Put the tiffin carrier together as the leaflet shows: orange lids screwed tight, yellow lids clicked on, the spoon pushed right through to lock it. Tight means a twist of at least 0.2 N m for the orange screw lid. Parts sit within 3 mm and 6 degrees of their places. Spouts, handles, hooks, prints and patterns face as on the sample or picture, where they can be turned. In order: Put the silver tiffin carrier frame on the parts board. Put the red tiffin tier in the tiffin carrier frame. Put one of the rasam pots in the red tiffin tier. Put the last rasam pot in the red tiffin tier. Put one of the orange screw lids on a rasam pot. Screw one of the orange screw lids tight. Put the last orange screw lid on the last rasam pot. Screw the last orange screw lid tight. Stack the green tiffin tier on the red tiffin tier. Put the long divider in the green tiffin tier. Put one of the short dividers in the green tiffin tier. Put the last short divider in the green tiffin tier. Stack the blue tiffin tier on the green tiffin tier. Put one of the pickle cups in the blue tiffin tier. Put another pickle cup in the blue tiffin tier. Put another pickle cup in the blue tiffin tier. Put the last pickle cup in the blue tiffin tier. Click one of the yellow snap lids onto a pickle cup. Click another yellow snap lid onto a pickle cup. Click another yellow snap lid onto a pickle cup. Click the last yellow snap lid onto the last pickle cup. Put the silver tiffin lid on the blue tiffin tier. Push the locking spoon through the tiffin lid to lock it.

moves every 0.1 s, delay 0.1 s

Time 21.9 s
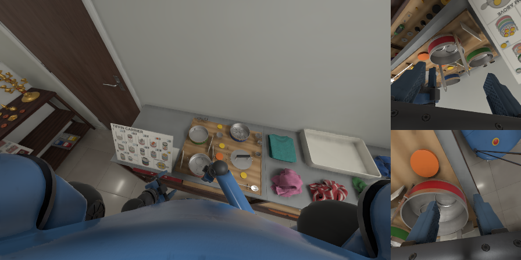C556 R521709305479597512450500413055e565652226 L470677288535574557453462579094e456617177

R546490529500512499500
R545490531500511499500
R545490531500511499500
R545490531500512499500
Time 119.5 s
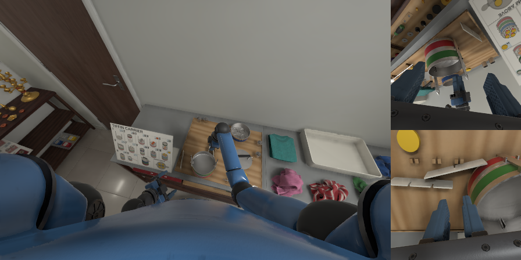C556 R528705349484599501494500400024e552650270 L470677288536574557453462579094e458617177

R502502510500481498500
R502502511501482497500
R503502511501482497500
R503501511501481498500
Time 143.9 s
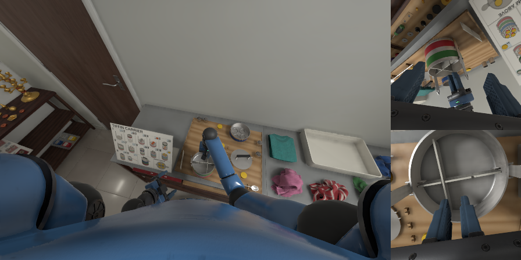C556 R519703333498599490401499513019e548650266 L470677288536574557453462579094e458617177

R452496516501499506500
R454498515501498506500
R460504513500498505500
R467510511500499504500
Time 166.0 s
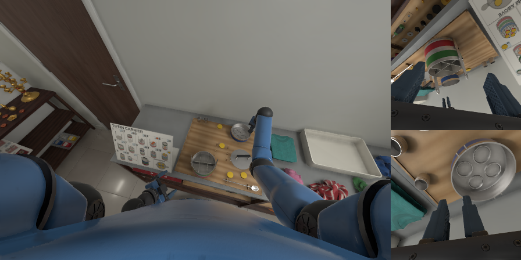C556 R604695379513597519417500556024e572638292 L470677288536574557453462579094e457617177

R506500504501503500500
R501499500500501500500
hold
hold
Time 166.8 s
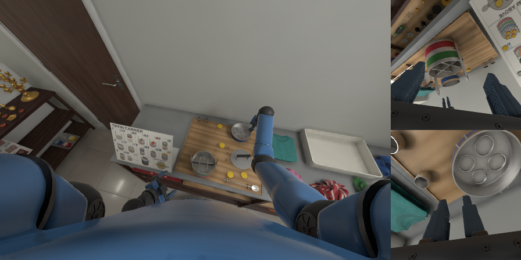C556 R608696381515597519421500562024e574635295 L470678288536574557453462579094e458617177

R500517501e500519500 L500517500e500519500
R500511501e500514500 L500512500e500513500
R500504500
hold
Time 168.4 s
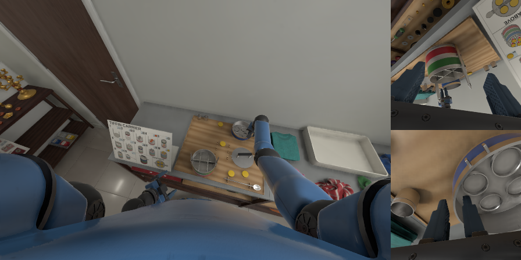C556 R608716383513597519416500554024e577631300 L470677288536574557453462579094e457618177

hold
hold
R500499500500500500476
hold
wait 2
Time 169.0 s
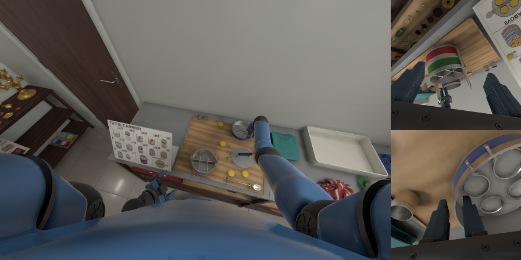C556 R608717383513597520416500554024e577630301 L470677288536574557453462579094e457618177

hold
hold
hold
hold
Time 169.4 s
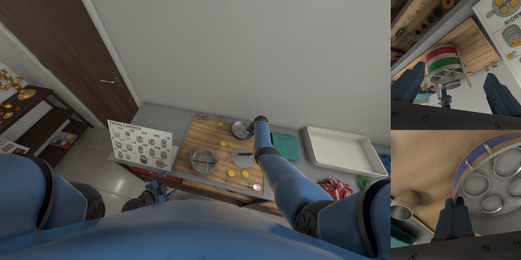C556 R608717383513597519416500554004e577630301 L470677288536574557453462579094e457618177

R500498500 L500497500
R500491500e499493499 L500491500e503491500
R500483500e500483499 L500484500e503483500
R500481500e500479500 L500482499e501480500
R499484499e500484499 L500486499e500484500
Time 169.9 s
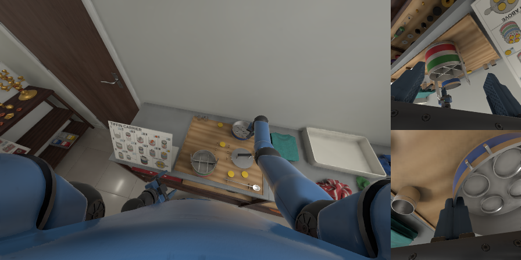C556 R608717383513597519416500554004e577630301 L470677288536574557453462579094e458617177

R499490500e500492499 L500492500e500492500
hold
L500500500
hold
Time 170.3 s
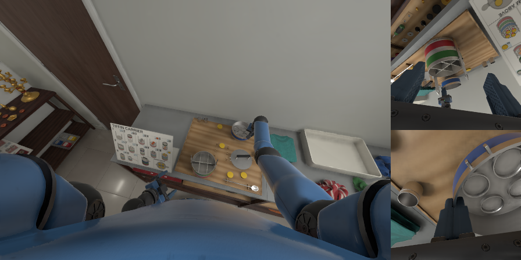C556 R608717383513597519416500554004e577630301 L470677288536574557453462579094e458618177

hold
R489493496501495500500
R478487492501490500500
R468483487500486500500
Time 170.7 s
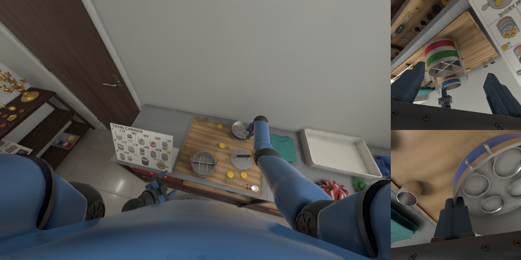C556 R608717382513597520415500553004e575632298 L470677288536574557453462579094e457617176

R461479486500483501500
R459478485500482501500
R459478485500482500500
R459478485500481500500
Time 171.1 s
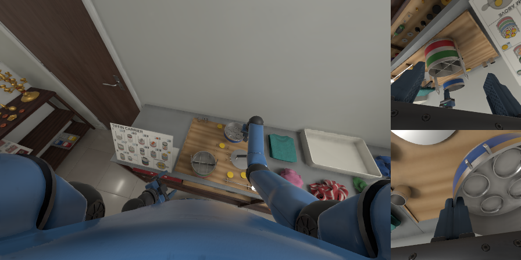C556 R591707376507597523404500529004e568643286 L470677288536574557453462579094e457618177

R459478485500481501500
R460479485500482501500
R460479484500482501500
R459478484500482501500
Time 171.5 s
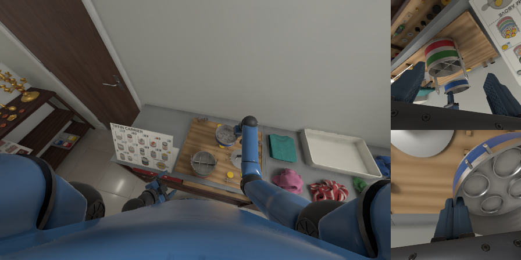C556 R573698369500597524400500501004e562647276 L470677288536574557453462579094e456618177

R460478484500482500500
R460479483499481500500
R460479483499481501500
R461479483500482501500
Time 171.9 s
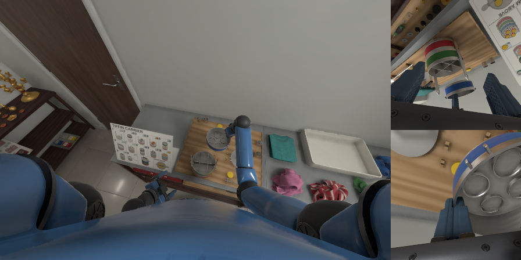C556 R555688361494597523404501473004e558650270 L470677288536574557453462579094e457617177

R461479481500482501500
R461479480499481501500
R463479479499481501500
R465480477500482501500
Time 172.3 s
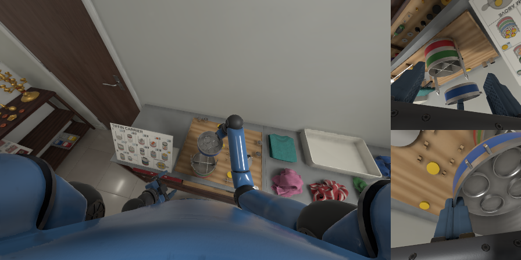C556 R538679353487597520416500446004e554650267 L470677288536574557453462579094e456617177

R468482473500483500500
R479489464499485500500
R492497459499488501500
R500507467500492501500
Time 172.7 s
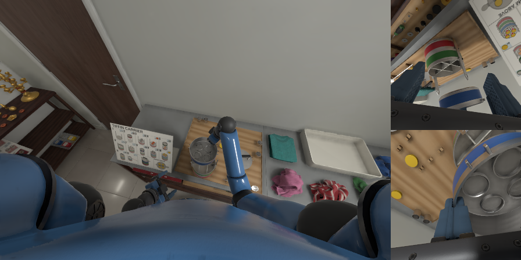C556 R525671340483597517432501426004e553652261 L470677288536574557453462579094e457617176

R502514480500496500500
R501510491499498500500
R500503499
hold
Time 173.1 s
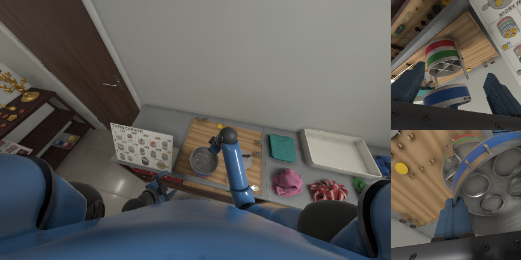C556 R525675330481597515439501421004e555653252 L470677288536574557453462579094e456618177

hold
R501509502
R502518504499501501500
R502519506
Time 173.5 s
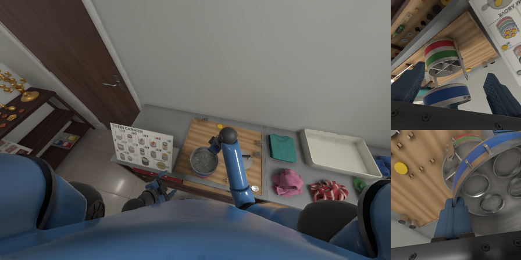C556 R525676330481597515439500421004e555653251 L470677288536574557453462579094e457617176

R501515509
R501510512500500500500
R502507513
R502506513
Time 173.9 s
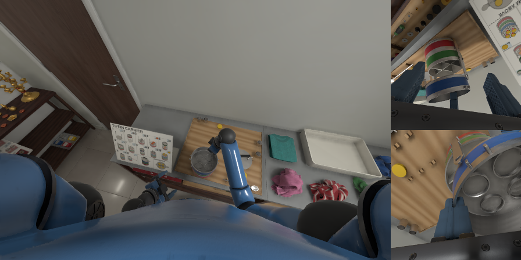C556 R526684334481597514438499421004e555653253 L470677288536574557453462579094e456617177

R502507510
R501509505
R500512502
R500516500
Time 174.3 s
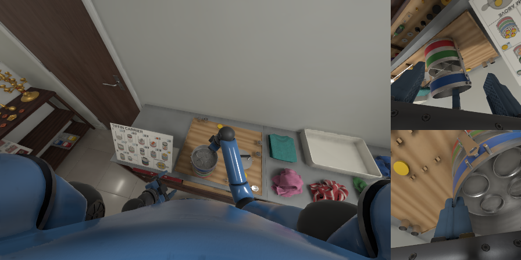C556 R527688339481597514438499422004e555653255 L470677288536574557453462579094e457617177

R500519499
R500517499
R500514499
R500510500
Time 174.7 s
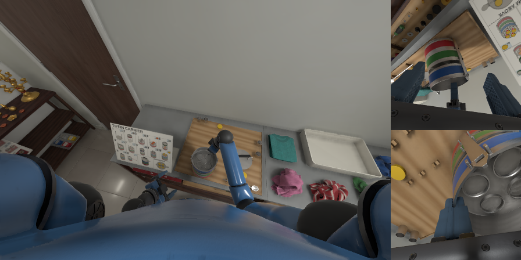C556 R527695339481597514438499422004e555653254 L470677288536574557453462579094e457617177

R500506500
R500502500
hold
hold
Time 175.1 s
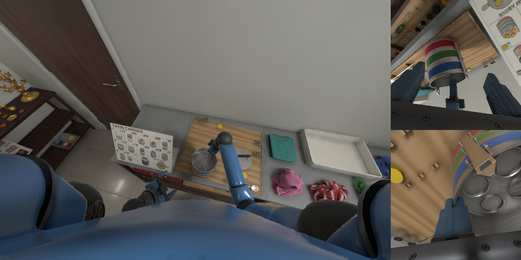C556 R527699339481597514438499422004e555653253 L470677288536574557453462579094e457617177

R499501500500500500511
hold
hold
R500500500
R500500500
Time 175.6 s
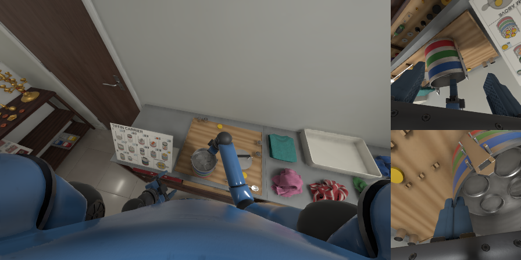C556 R526700339481597514438500422012e555653254 L470677288536574557453462579094e456618177

hold
hold
hold
R500487500
R503476500500500500537
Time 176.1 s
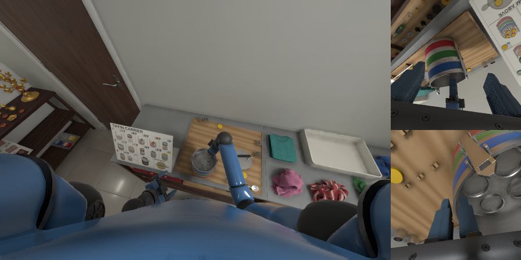C556 R526700339481597514438499422015e555653253 L470677288536574557453462579094e457617177

R519478502
R536486503
R547494503
R552501503
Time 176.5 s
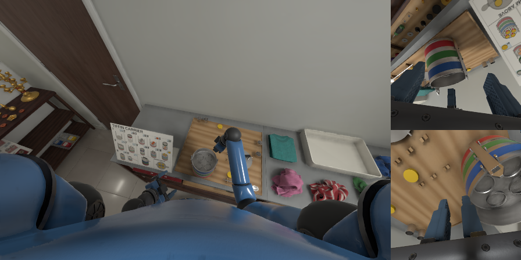C556 R538691340481597514438499421029e556653254 L470677288536574557453462579094e457617177

R553504504
R552505504
R552507504
R552509504
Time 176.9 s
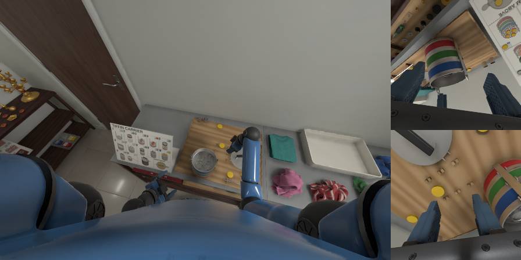C556 R561692342480597514438499421052e559653256 L470677288536574557453462579094e456617177

R551512504
R551515504500499499500
R550516504
R549518505
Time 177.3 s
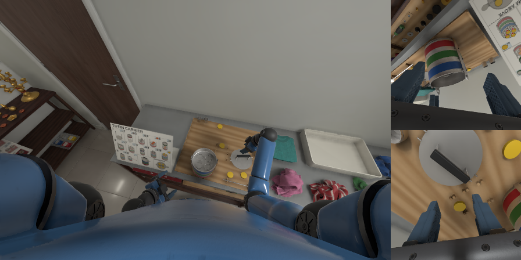C556 R584698344480597514439499421052e564652261 L470677288536574557453462579094e457617177

R549520504
R549521504
R546522504
R542523503
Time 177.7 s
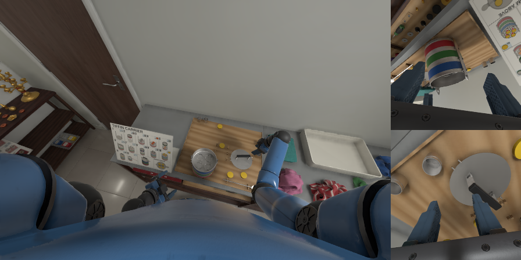C556 R605707346480597514439499421052e573649269 L470677288536574557453462579094e457617177

R530523502
R516520502
R505511501
R500503500
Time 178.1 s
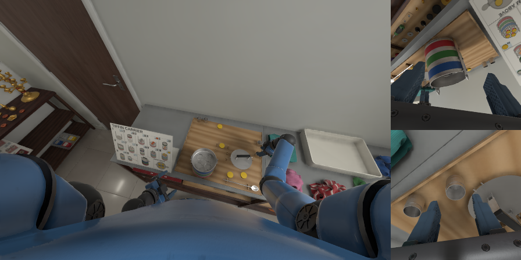C556 R616717346480597514439499421052e581645275 L470677288536574557453462579094e456617177

hold
hold
R499508500
R498516500
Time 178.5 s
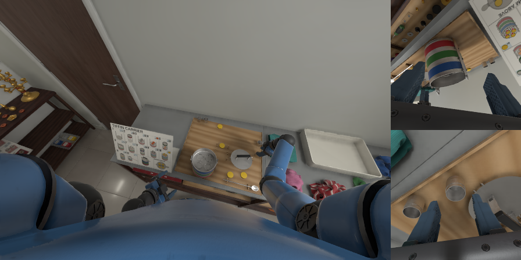C556 R617717347481597514439500421052e581644275 L470677288536574557453462579094e457617177

R498520500
R499519500501500500500
R500515500
R500511500
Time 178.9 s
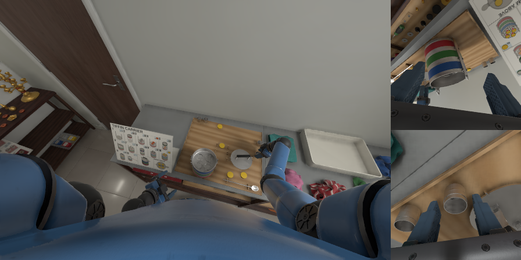C556 R616726346481597515439500421052e582644276 L470677288536574557453462579094e456617177

R500506500
hold
R500499500
R500499500500500500460
R500500500500500500460
R500500500500500500460
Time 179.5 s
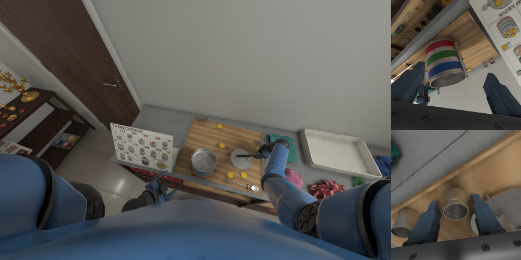C556 R616728346481597515439500421052e583643277 L470677288536574557453462579094e456617177

hold
hold
R500499500500500500460
hold
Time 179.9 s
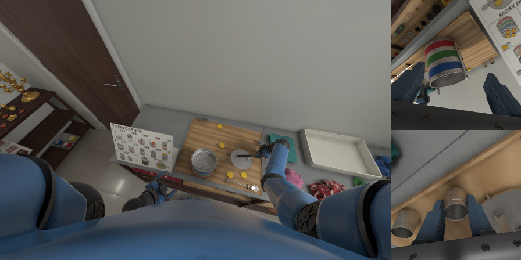C556 R616728346481597515439500421037e583643277 L470677288536574557453462579094e457617177

hold
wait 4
R500488500
R498474500
R491464501500497500500
